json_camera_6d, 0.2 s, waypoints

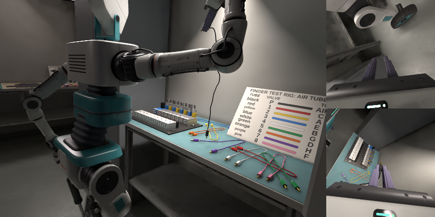R 188 -354 830, -12 38 92, 55 -74 38, 12. L -555 403 1268, 44 81 39, -83 53 -18, 30. Base. Camera 1207, 5 -98 -21
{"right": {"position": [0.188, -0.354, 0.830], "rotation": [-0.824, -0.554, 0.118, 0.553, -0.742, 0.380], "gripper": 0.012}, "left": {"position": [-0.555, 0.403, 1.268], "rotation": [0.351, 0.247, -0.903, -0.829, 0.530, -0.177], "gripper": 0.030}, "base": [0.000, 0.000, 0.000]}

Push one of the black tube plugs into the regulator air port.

{"right": {"position": [0.188, -0.354, 0.830], "rotation": [-0.825, -0.553, 0.118, 0.552, -0.742, 0.380], "gripper": 0.000}, "left": {"position": [-0.554, 0.403, 1.268], "rotation": [0.351, 0.247, -0.903, -0.829, 0.531, -0.177], "gripper": 0.030}, "base": [0.000, 0.000, 0.000]}
